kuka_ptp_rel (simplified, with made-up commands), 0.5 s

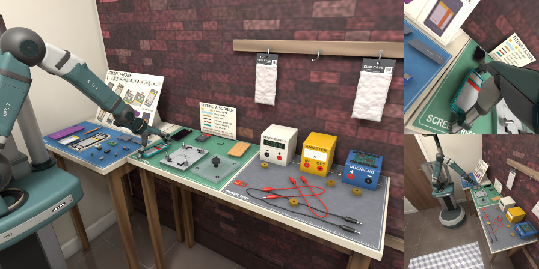R joints -83 25 118 0 0, 112 536 7, 0 2 -100, 12 99 2, 96, tips 15 -28 114, 21 121 114, 4 122 116. Torso joints 475. Base. Camera 873 -137 533, -54 73 -42, 81 58 -4

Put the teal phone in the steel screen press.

PTP_REL {A1 -0.06, A2 1.23, A3 -0.13, A4 -1.03, A5 0.02}
